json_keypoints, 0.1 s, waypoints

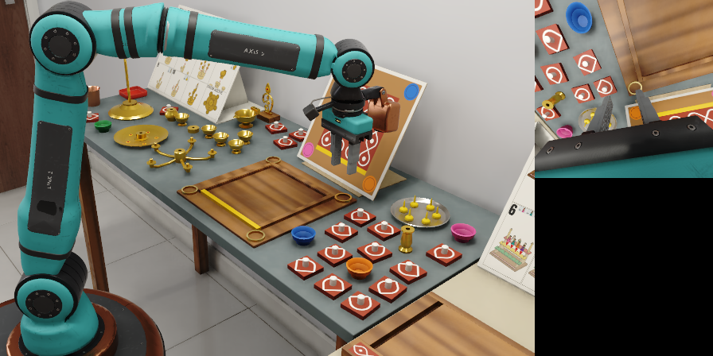R 657 -310 117, 0 1 -100, -7 100 1, 42. Camera -83 -1249 703, 45 76 -46, 86 -51 0
{"arm": {"points": [656.4, -311.7, 236.7, 658.6, -341.2, 116.4, 654.6, -279.7, 117.1]}}

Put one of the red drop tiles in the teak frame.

{"arm": {"points": [664.3, -351.5, 221.7, 664.2, -382.4, 101.7, 664.2, -320.7, 101.7]}}
